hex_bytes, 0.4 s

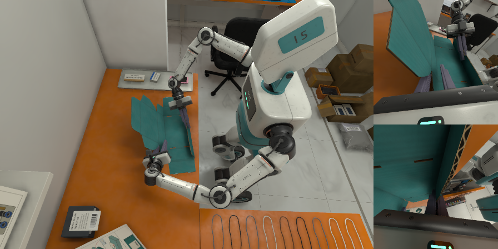R 60 1004 630, 33 56 -77, 92 -37 12, 3. L -79 997 512, 10 48 87, 90 -41 12, 30. Base. Camera 1793, 5 84 54, 100 -5 0

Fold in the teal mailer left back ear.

81D8648079877FD5F0FFF66781759C6F9804659C4C800800800
